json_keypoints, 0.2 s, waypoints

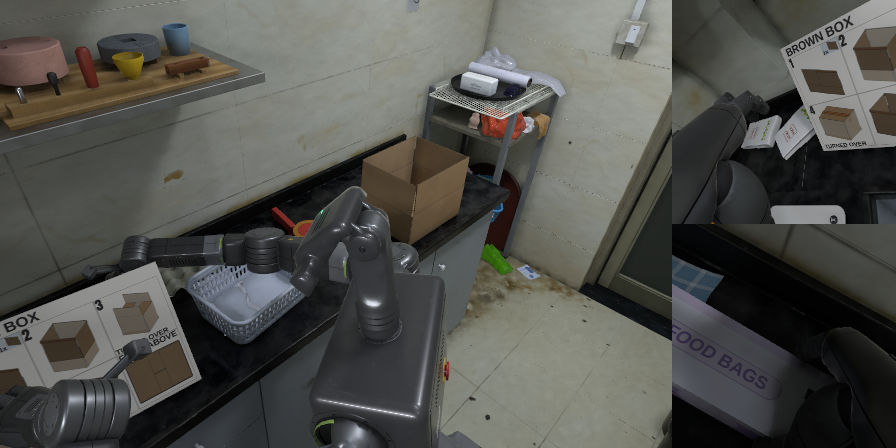R 762 -160 40, 1 28 -96, 86 -48 -14, 68, tips 16 8 125, 21 92 127, 4 91 126, -12 90 122, -28 103 103. L 470 261 303, 21 0 -98, -97 9 -21, 96, tips 16 36 106, 21 -129 107, 4 -131 108, -12 -131 105, -31 -125 83. Base. Camera -2 472 934, 21 -77 -60, -96 -28 2
{"right": {"points": [761.7, -194.4, 155.3, 724.2, -138.8, 46.4, 800.5, -181.6, 34.1], "thumb": [15.7, 8.0, 125.0], "index": [20.7, 92.3, 127.4], "middle": [3.6, 90.6, 125.5], "ring": [-12.2, 90.5, 121.5], "little": [-28.1, 103.2, 102.9]}, "left": {"points": [444.3, 260.6, 420.4, 413.0, 265.8, 290.9, 526.0, 255.7, 315.2], "thumb": [15.6, 36.4, 105.9], "index": [21.1, -129.5, 107.0], "middle": [4.0, -130.5, 108.2], "ring": [-12.4, -131.0, 104.7], "little": [-30.9, -125.2, 83.0]}, "base": [0.0, 0.0, 0.000]}

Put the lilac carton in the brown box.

{"right": {"points": [760.3, -196.7, 164.9, 728.8, -144.4, 55.1, 792.6, -180.3, 44.6], "thumb": [15.9, 34.5, 122.2], "index": [20.5, 82.4, 129.1], "middle": [3.9, 73.0, 123.4], "ring": [-12.1, 86.7, 121.6], "little": [-28.1, 103.5, 103.2]}, "left": {"points": [444.3, 260.5, 420.5, 413.1, 265.8, 291.1, 526.1, 255.7, 315.4], "thumb": [15.5, 36.3, 105.8], "index": [21.0, -130.2, 107.1], "middle": [4.0, -129.9, 108.0], "ring": [-12.4, -130.9, 104.8], "little": [-30.5, -124.7, 83.5]}}
